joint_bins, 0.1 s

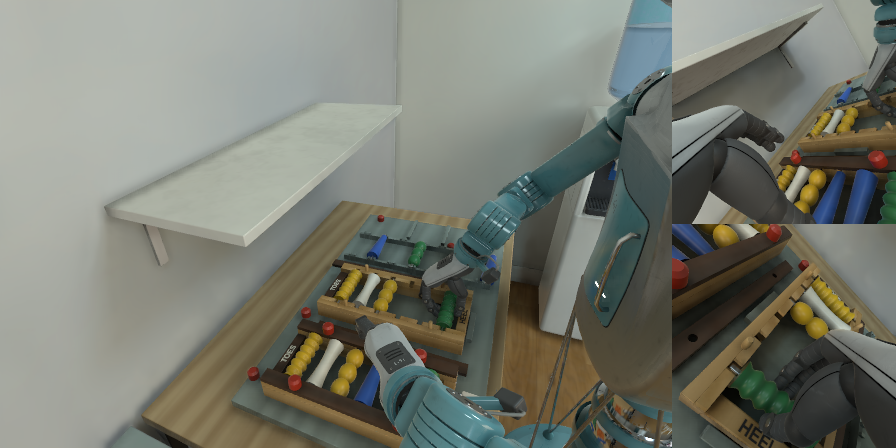R joints 46 10 -73 108 16 -102 76, 378 15 57, -21 0 -98, 98 -1 -21, 28, tips 15 25 124, 20 68 126, 4 69 125. L joints -13 69 5 118 107 -34 -38, 420 283 170, 20 -39 -90, -70 59 -41, 96, tips 15 12 123, 21 -106 124, 4 -106 125. Torso joints 303. Base. Camera 315 623 618, 39 -77 -50, -91 -42 -6

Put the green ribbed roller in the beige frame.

129 128 129 129 129 126 128 78 128 127 128 128 129 128 128 129 128 128 128 128 128 128 128 128 255 128 128 128 128 128 128 128 128 128 128 128 128 128
